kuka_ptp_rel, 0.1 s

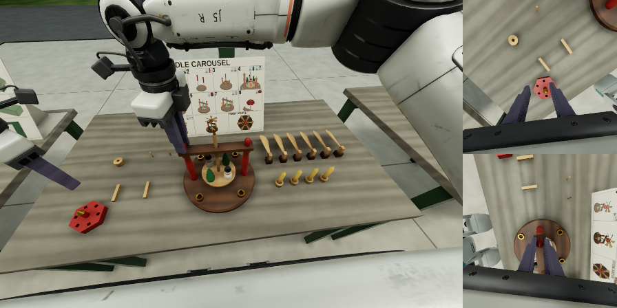R joints 110 -5 -99 73 -68 86 1, 430 96 194, 0 0 -100, 97 -25 0, 17. L joints 118 80 -113 113 -84 93 3, 381 400 148, 0 0 -100, -49 -87 0, 46. Torso joints 298. Base. Head -6 52. Camera 145 -7 501, 62 -6 -78, -10 -100 0

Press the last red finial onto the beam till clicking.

R: GRIP(29.3)
